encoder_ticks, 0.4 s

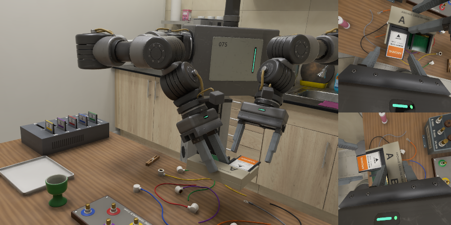R joints 88 51 -85 101 -60 -7 -81, 625 -270 126, 45 35 -82, 62 -78 0, 44. L joints 96 -9 -93 72 -61 -8 -62, 589 -165 130, 32 -39 -86, -78 -62 0, 77. Torso joints 664. Camera 1181 -541 414, -93 25 -28, 24 97 5
3052,2630,1085,3203,1367,1968,1132,44,3136,1951,988,2864,1349,1954,1346,77,664

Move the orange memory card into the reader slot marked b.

3053,2631,1086,3204,1368,1969,1132,34,3124,1941,978,2843,1363,1950,1334,77,664
